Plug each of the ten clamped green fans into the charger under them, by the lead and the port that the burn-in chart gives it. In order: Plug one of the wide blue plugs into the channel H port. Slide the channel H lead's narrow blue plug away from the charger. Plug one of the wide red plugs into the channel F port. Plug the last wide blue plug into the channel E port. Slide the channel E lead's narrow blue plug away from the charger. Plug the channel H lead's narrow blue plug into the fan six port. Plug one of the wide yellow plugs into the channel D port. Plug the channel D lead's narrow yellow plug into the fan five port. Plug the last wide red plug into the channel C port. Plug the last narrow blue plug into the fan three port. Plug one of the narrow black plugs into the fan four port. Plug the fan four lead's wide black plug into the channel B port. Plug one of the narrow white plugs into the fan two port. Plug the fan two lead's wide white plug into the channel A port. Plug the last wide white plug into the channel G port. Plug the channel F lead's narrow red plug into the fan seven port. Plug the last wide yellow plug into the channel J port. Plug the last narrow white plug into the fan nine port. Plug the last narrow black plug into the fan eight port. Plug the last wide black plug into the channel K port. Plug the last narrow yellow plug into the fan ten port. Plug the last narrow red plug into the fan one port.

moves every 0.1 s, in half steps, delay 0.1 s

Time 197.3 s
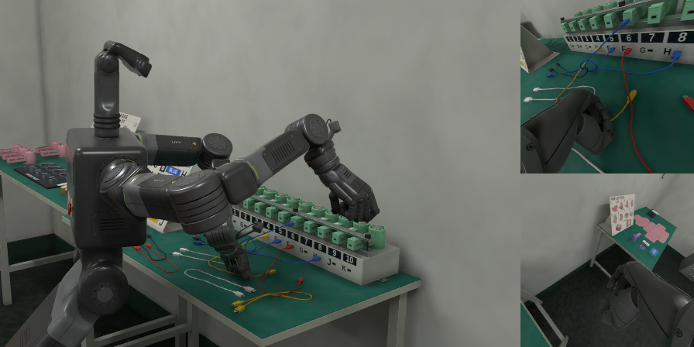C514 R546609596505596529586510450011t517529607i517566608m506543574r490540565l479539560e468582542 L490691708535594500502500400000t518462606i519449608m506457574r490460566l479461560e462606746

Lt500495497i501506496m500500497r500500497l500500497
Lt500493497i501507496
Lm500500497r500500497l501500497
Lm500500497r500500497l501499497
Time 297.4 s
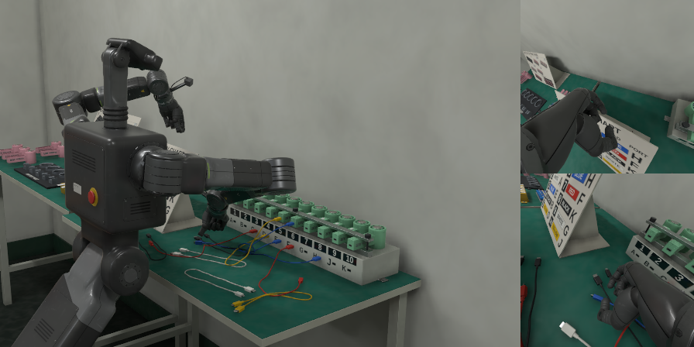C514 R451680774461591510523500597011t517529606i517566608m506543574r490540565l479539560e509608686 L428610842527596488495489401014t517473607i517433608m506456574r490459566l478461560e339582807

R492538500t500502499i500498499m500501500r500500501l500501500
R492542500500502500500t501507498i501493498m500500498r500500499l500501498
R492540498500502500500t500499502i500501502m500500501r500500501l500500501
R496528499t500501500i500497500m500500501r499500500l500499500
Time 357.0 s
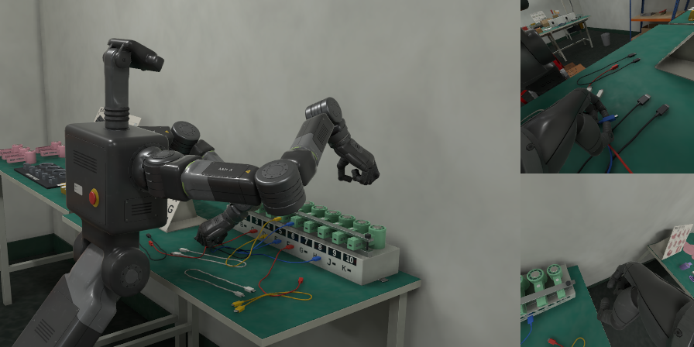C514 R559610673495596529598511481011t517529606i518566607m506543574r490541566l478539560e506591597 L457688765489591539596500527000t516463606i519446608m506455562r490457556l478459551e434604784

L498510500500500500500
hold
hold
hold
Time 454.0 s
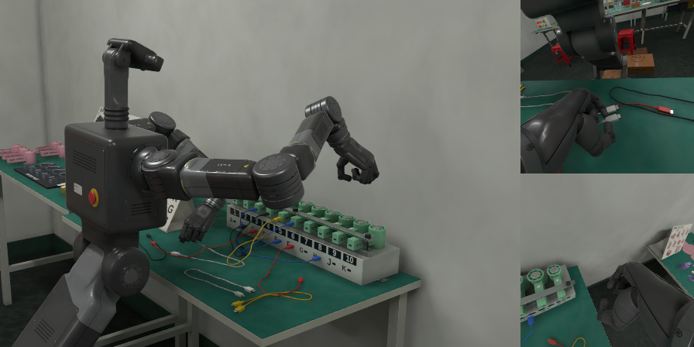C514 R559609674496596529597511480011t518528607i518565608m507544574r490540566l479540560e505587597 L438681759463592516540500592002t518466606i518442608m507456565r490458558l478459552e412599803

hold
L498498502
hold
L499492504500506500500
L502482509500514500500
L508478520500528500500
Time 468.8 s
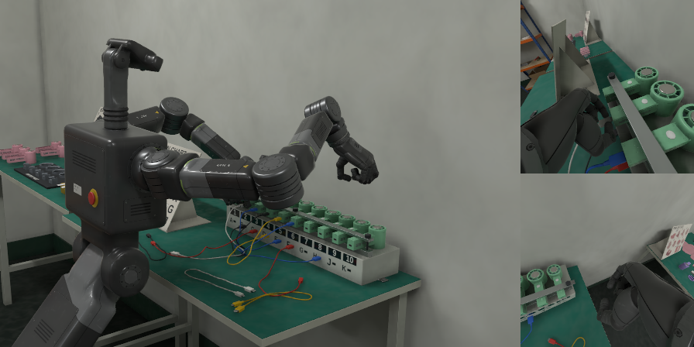C514 R559609673496596529597510480011t518528607i518565608m507544574r490540566l479540560e505587597 L484665799528591529563506423002t518466607i518443608m507455562r489457555l478458550e425585793

hold
hold
L508498510500502500500
L508498512500506500500
L509496514
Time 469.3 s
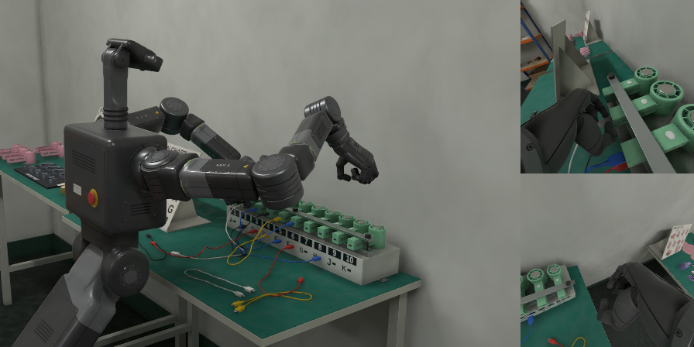C514 R559609673496596529597510480011t518528607i518565608m507544574r490540566l479540560e505587597 L484665799528591529563506422002t518466607i518443608m507455562r489457555l478458550e425586792

L510498512
L512498513
L512498513500498498500
L512498511500492498500t503477485
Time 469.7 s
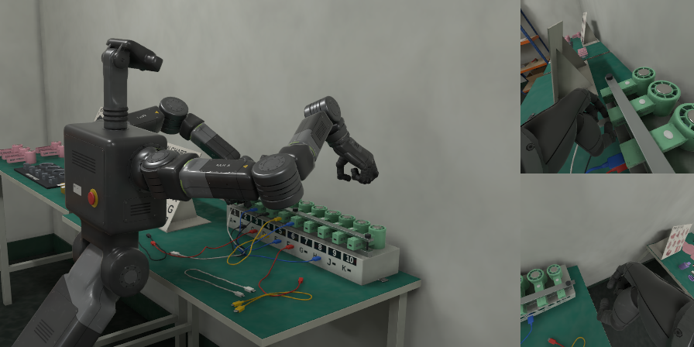C514 R558609673496596529597510480011t518528607i518565608m507544574r490540566l479540560e505587597 L485664800528592529561506421002t517466607i518443608m507455562r489457555l478458550e425585793

hold
L512498513500502500500
L509500514500514500500
L509500514500516498500
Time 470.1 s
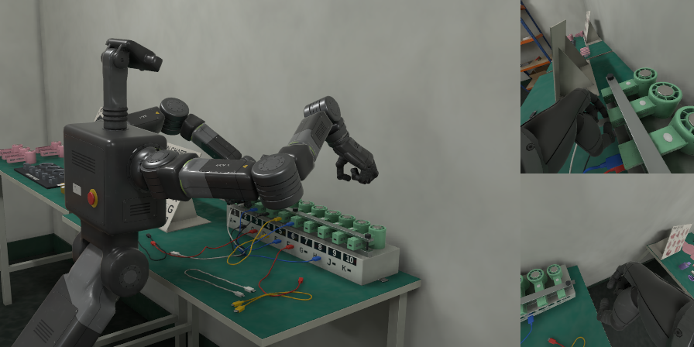C514 R558609673496596529597510480011t518528607i518565608m507544574r490540566l479540560e505587597 L485664800528591529563506423002t517466607i518443608m507455562r489457555l478458550e425586792

hold
hold
L512498513500500500500
hold
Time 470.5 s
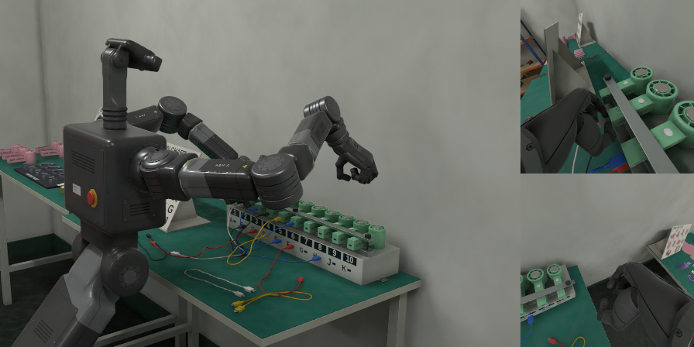C514 R558609673496596529597510480011t518528607i518565608m507544574r490540566l479540560e505587597 L485664800530591528558506419002t517466607i518443608m507455562r489457555l478458550e424585793

hold
L503498505t502487493i503512493
L496498499t500501500i500501500
L496498499i499499500
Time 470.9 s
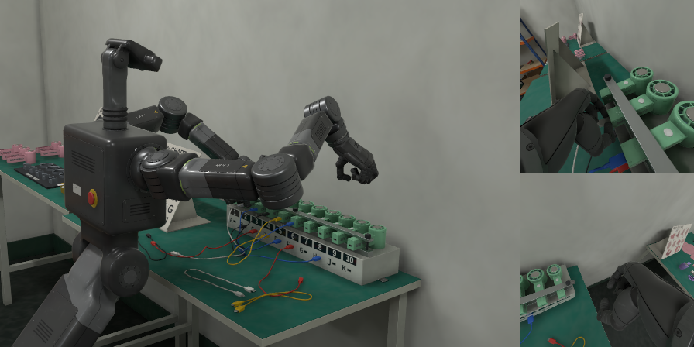C514 R558609673496596529597510480011t518528607i518565608m507544574r490540566l479540560e505587597 L485664800530591528558506419002t518466607i519443608m507455562r489457555l478458550e424585793

L498496500t499503500i497498500
L489500492493498503500t500502500i499497500
L479502484489496502500t500503501i499497500
L472504478487494504500t500505500i499493499m500501504r500502504l501502503
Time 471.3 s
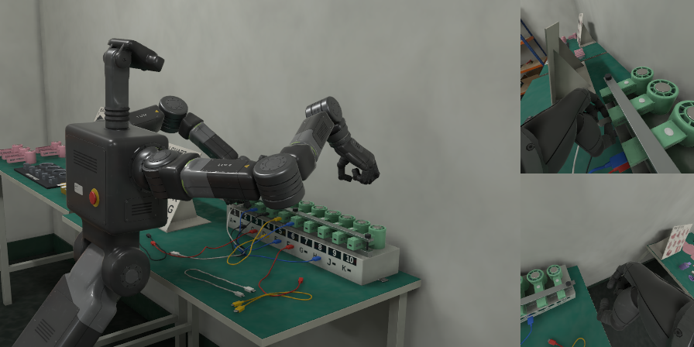C514 R559609674496596529597511480011t518528607i518565608m507544574r490540566l479540560e505587597 L484665800530592527558505419005t517468607i518441609m507455562r489457555l478458550e423584794

L472504478487494502500t500503499i499495499m500501506l500501503
L480502486r501502507l501502506
L489500494496498501500m500500506r500500504l500501503
Lm500500506r500500504l501502503
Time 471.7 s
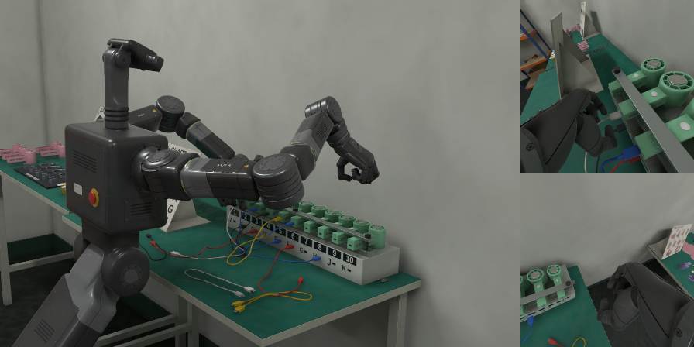C514 R559609674496596529597511480011t518528607i518565608m507544574r490540566l479540560e505587597 L479666796528594521561500421012t517472606i517435608m507456567r490459560l478460554e421584796

Lm500501505r500500502l501501503
Lr500500502
Lr500500502
Ll500500501
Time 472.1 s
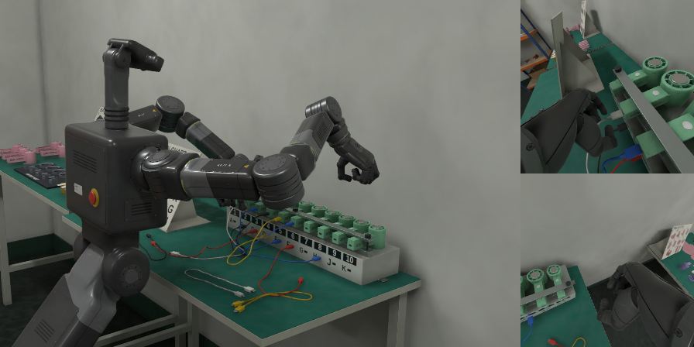C514 R559609674496596529597511480011t518528607i518565608m507544574r490540566l479540560e505587597 L479666795527594521561500421011t517472606i517435608m507457574r490459564l479461558e421584796

Lm500500501r500501501l500500501
Lr500501501
hold
hold
L501500504
L504500509
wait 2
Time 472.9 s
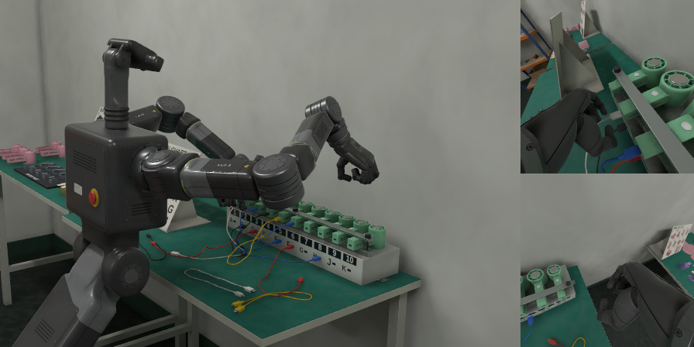C514 R559609674496596529597511480011t518528607i518565608m507544574r490540566l479540560e505587597 L480666796527594521561500421011t517472606i517435608m507457574r490460566l479461559e421585796

hold
Lt500497500i500503500
Lt500495500i500505500
Li501505500
Li501505500
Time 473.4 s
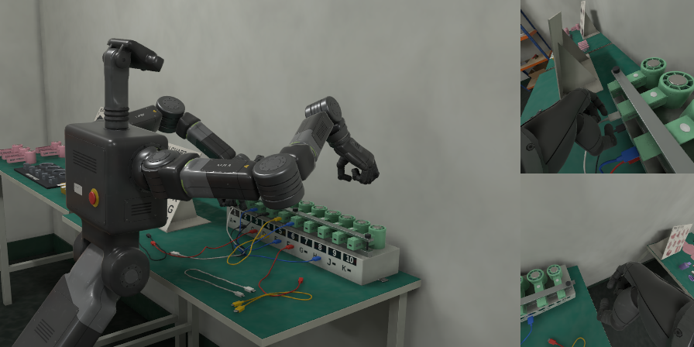C514 R559609674496596529597511480011t518528607i518565608m507544574r490540566l479540560e505587597 L480666796527594521561500421007t517469606i518438608m507457574r490460566l479461559e421585796

Lt500498500i500505500
Li500505500
Lt500498500i500505500
Lt501497500i501505500
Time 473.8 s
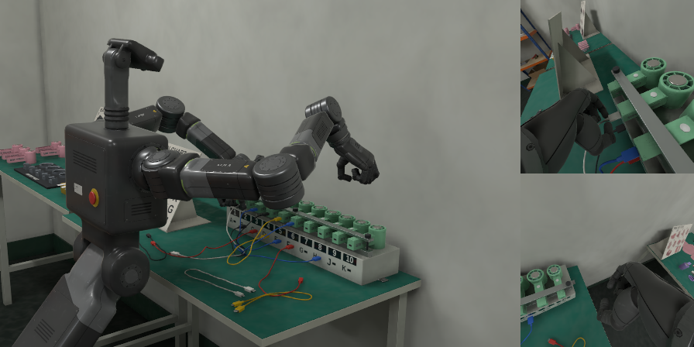C514 R559609674496596529597511480011t518528607i518565608m507544574r490540566l479540560e505587597 L480666796527594521561500421001t517466606i518443608m507457574r490460566l479461559e421585796

Lt500499500i500500499
Lt501499499i501502498m500500499
Lt501496497i501505497m500500497r500500497l501499498
Lt501494496i501507496
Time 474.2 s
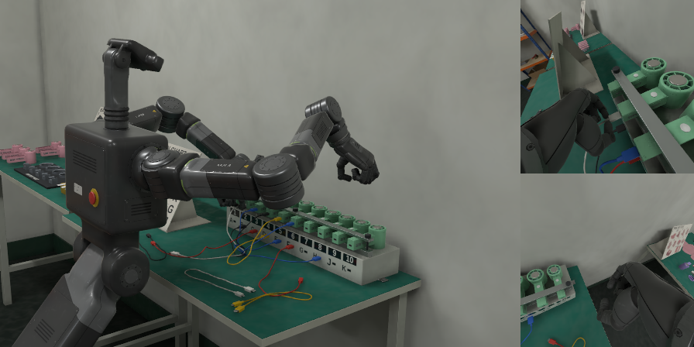C514 R559609674496596529597511480011t518528607i518565608m507544574r490540566l479540560e505587597 L480666796527594521561500421000t517465606i519445608m507457574r490460566l479461559e421585796

Li501506497m500500497r500500497l501499497
Lt501492496i502507496m500500497r500500497l501500497
Lt500493497i501506497m500500497r500500497
Lt501492497i501507497m500500497r500500497l500500498
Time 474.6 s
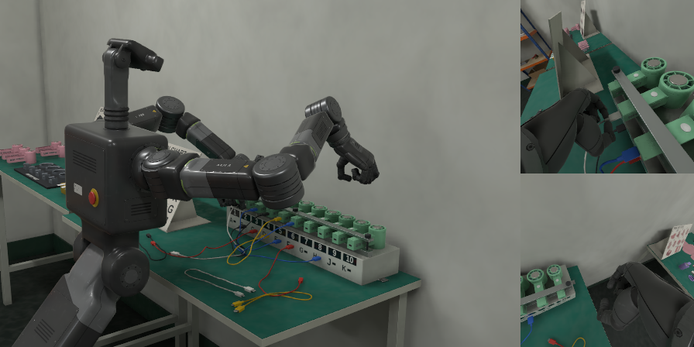C514 R559609674496596529597511480011t518528607i518565608m507544574r490540566l479540560e505587597 L480666796527594521561500421000t518465606i520447607m507457570r490460562l479461556e421585796

Lt500491496i500508496m500500497r500500497l500500498
Li501508496m500500497l500500498
Lt502485491i503513492m500500497r500499498l500499498
L498498500502502500500t503478485i504519486
